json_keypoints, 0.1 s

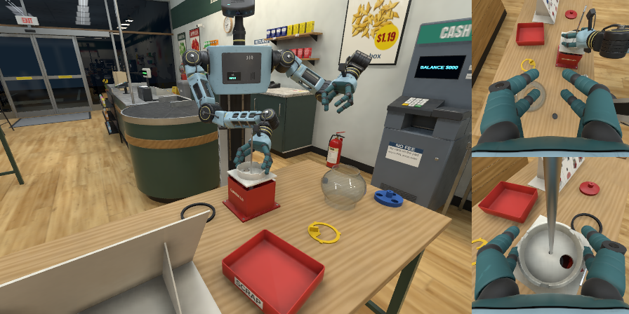R 563 -57 175, 63 -50 -60, -62 -78 0, 91, tips 19 -54 131, 19 54 131, -19 59 130, -19 -58 130. L 513 264 368, 37 -63 -68, -87 -50 0, 33, tips 19 25 131, 19 -25 131, -19 -25 131, -19 25 131. Base. Camera 1288 -241 519, -91 16 -38, 18 98 -1
{"right": {"points": [487.2, 2.5, 246.3, 597.1, -13.8, 174.6, 527.9, -101.0, 174.8], "thumb": [18.6, -53.7, 131.3], "index": [18.6, 53.8, 131.2], "middle": [-18.6, 59.0, 130.2], "ring": [-18.6, -57.9, 130.4]}, "left": {"points": [469.6, 339.6, 450.3, 490.4, 250.4, 368.3, 536.5, 277.0, 368.3], "thumb": [18.6, 24.8, 131.1], "index": [18.6, -24.5, 131.0], "middle": [-18.6, -24.7, 131.0], "ring": [-18.6, 25.2, 130.8]}, "base": [0.0, 0.0, 0.000]}

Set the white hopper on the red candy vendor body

{"right": {"points": [487.1, 2.4, 240.7, 597.1, -13.8, 169.1, 528.1, -101.0, 169.1], "thumb": [18.6, -53.8, 131.3], "index": [18.6, 53.8, 131.6], "middle": [-18.6, 10.6, 128.2], "ring": [-18.6, -10.4, 128.1]}, "left": {"points": [469.4, 339.5, 444.7, 490.2, 250.6, 362.5, 536.2, 277.1, 362.6], "thumb": [18.6, 24.2, 130.8], "index": [18.6, -24.8, 131.0], "middle": [-18.6, -24.6, 131.0], "ring": [-18.6, 25.1, 130.8]}, "base": [0.0, 0.1, 0.000]}
